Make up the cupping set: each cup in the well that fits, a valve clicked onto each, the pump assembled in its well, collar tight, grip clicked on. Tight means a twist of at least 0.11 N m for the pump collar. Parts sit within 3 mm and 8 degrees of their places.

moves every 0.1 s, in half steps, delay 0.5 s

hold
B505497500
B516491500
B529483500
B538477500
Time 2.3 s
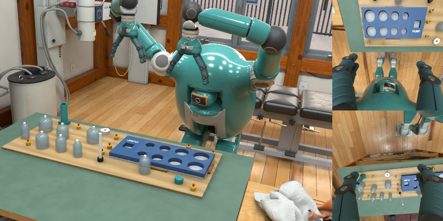C521 R470596645500600500592500462126t500425646i512574647m488574647e452559714 L531597583501600500408501538126t500575645i512426647m488426647e602557578

B540476500
B534480500
B522487500
hold
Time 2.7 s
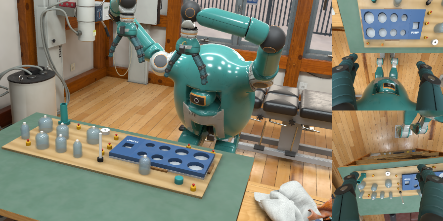C521 R467595642500600500592500462126t500425646i512574647m488574647e449559712 L528596581500600499408500538126t500575645i512426647m488426647e600557576

hold
hold
hold
hold
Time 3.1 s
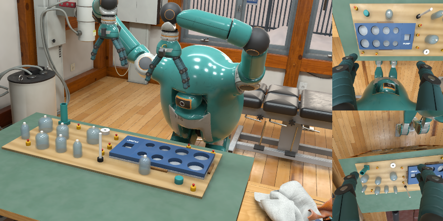C521 R450596629501600501592499462126t500425646i512574647m488574647e432559699 L510597568501600500408501538126t500575645i512426647m488426647e583557564

hold
hold
Rt500502500i500498500m500498500 L526504496t500497500i500503500m500503500
Rt500511500i500489500m500489500 L553508487t500489500i500511500m500511500
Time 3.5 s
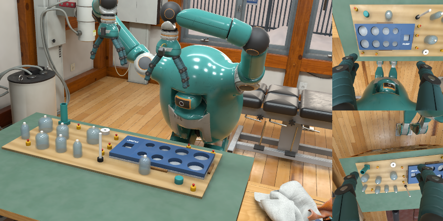C521 R451595631500600500592500462126t500425646i512574647m488574647e433559699 L512597569501600500408501538126t500575645i512426647m488426647e583557564

Rt500512500i500488500m500488500 L580510481t500488500i500512500m500512500
Rt500511499i500489499m500489499 L598512478t500489500i500511500m500511500
Rt500508499i500490499m500490499 L604516477t500492500i500511500m500511500e602518494
Rt500506500i500489500m500489500 L603516475t500494500i500511500m500511500e604520502
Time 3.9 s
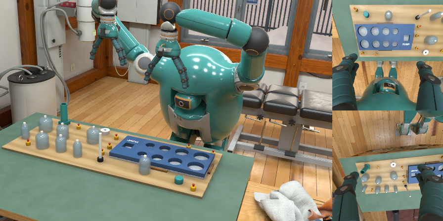C521 R451596630500600500592500462126t500425646i512574647m488574647e433559699 L512597569501600500408501538126t500575645i512426647m488426647e583557564

Rt500506500i500488500m500488500 L603514475t500495500i500511500m500511500e601524508
Rt500506500i500488500m500488500 L604514477t500494500i500511500m500511500e597528513
Rt500507500i500495500m500495500 L606516477t500493500i500511500m500511500e594530519
Rt500508500i500495500m500495500 L605516475t500492500i500511500m500511500e594532527
